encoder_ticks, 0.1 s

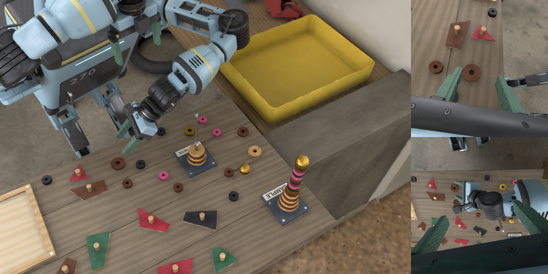R joints 159 8 -80 86 -51 106 -93, 365 17 374, 0 0 -100, 0 100 0, 110. L joints 125 22 -101 113 111 -39 151, 373 -89 83, -22 -65 -72, -95 31 1, 57. Torso joints 363. Base. Camera 1081 -413 1033, -46 43 -78, 67 74 1
3861,2144,1142,3030,1469,3250,992,110,3472,2300,897,3333,3307,1602,3769,57,363,0,0,2048

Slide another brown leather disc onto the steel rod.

3861,2143,1142,3030,1469,3250,992,110,3440,2265,899,3290,3305,1598,3730,57,363,0,0,2048
